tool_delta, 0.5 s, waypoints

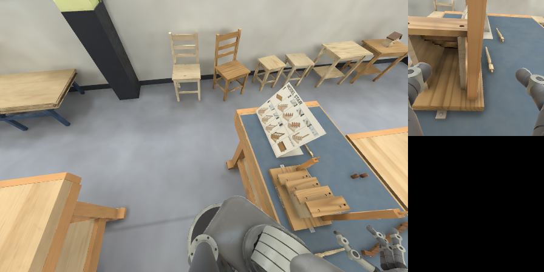R 632 705 -31, -12 24 96, 99 0 12, 119, tips 0 -75 176, 30 125 157, 0 68 178, -30 125 157. Base. Camera 867, 0 84 54, 100 0 0

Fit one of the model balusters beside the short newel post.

R481506491499452501465t500515500i500500500m500477498r500500500 B500500500
